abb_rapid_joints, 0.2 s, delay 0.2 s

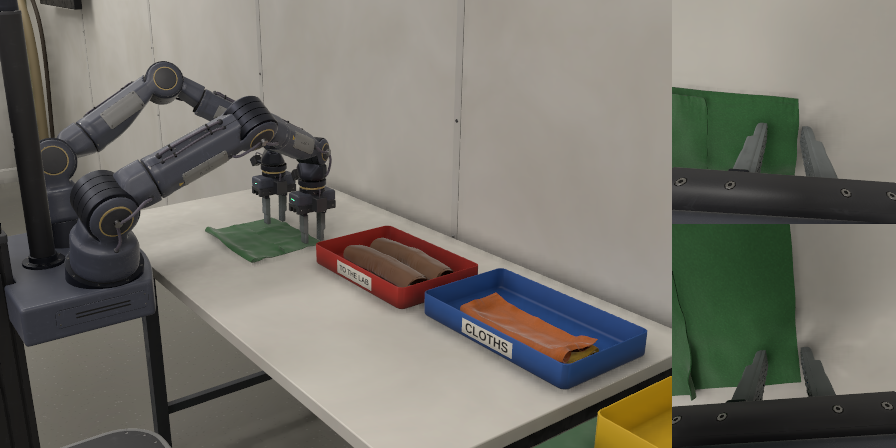R joints -2 67 20 59 -42 68 -58, 609 -82 813, -3 0 -100, 100 1 -3, 35. L joints -8 63 3 63 -26 62 114, 604 107 813, -3 1 -100, 100 1 -2, 35. Torso joints 482. Base. Camera -367 -1709 1504, 51 79 -33, 84 -55 -2
T_ROB_R: MoveAbsJ [-2.3,67.0,20.2,59.2,-41.7,67.9,-58.2], vmax, fine, tool0;
T_ROB_R: g_MoveTo 34.8;
T_ROB_L: MoveAbsJ [-7.9,63.0,3.3,62.7,-26.1,61.9,114.1], vmax, fine, tool0;
T_ROB_L: g_MoveTo 35.0;
Set_torso [481.8];
Set_base [0.0,0.0,0.0];

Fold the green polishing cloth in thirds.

T_ROB_R: MoveAbsJ [-2.2,66.8,20.2,59.7,-41.8,67.3,-58.0], vmax, fine, tool0;
T_ROB_R: g_MoveTo 31.8;
T_ROB_L: MoveAbsJ [-7.9,63.1,3.3,62.7,-26.1,61.8,114.1], vmax, fine, tool0;
T_ROB_L: g_MoveTo 30.9;
